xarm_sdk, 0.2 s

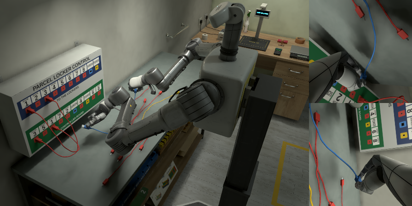R 612 -249 157, 31 -56 -77, 88 48 0, 2, tips 16 38 134, 17 65 135, 7 48 69, -11 46 61. L 662 148 133, 27 94 -23, -55 34 76, 3, tips 16 -37 134, 17 -64 135, 7 -49 68, -11 -46 61. Base. Camera -124 987 1028, 36 -75 -56, -89 -46 3
right.set_servo_cartesian([611.6, -249.5, 156.6, -179.8, 39.8, 118.9])
right.set_gripper_position(20)
right.move_thumb(16.5, 38.0, 134.0)
right.move_index(16.9, 65.2, 135.1)
right.move_middle(7.3, 48.3, 68.5)
right.move_ring(-11.1, 46.3, 61.1)
left.set_servo_cartesian([662.5, 148.4, 133.4, 106.8, 37.2, 174.3])
left.set_gripper_position(25)
left.move_thumb(16.3, -37.1, 134.3)
left.move_index(17.0, -64.2, 135.5)
left.move_middle(7.4, -48.6, 68.5)
left.move_ring(-10.6, -46.2, 60.5)
base.move(0.0, 0.0, 0.0)

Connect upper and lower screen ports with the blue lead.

right.set_servo_cartesian([611.1, -245.2, 165.5, -179.8, 39.7, 124.4])
right.set_gripper_position(0)
right.move_thumb(16.6, 44.6, 132.1)
right.move_index(17.8, 58.7, 133.3)
right.move_middle(7.2, 47.9, 68.3)
right.move_ring(-11.1, 46.1, 60.4)
left.set_servo_cartesian([659.2, 134.0, 148.0, 100.9, 29.6, 164.5])
left.set_gripper_position(0)
left.move_thumb(17.2, -45.6, 131.4)
left.move_index(18.1, -58.0, 133.4)
left.move_middle(7.3, -48.6, 68.3)
left.move_ring(-10.6, -45.4, 61.2)
